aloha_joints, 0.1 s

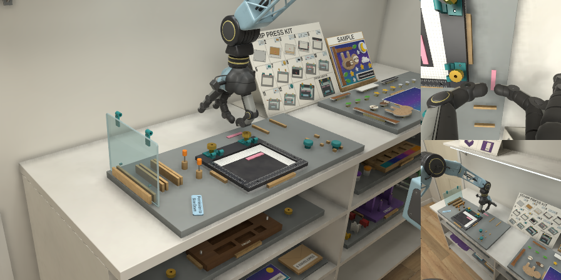R joints -20 51 -5 81 5 49 -2, 811 236 915, -1 0 -100, 96 29 -1, 11, tips 0 -18 158, 30 124 157, 0 16 161, -30 124 157. Torso joints 539. Base. Camera -283 802 1439, 83 -37 -43, -39 -92 3
[-0.356, 0.884, -0.083, 1.406, 0.085, 0.861, -0.042, 0.07, 0.000, -0.018, 0.158, 0.030, 0.124, 0.157, 0.000, 0.016, 0.161, -0.030, 0.124, 0.157, 0.539, 0.000, 0.000, 0.000]

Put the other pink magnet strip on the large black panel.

[-0.350, 0.914, -0.081, 1.391, 0.085, 0.839, -0.044, 0.08, 0.000, -0.019, 0.158, 0.030, 0.124, 0.157, 0.000, 0.017, 0.161, -0.030, 0.124, 0.157, 0.539, 0.000, 0.000, 0.000]
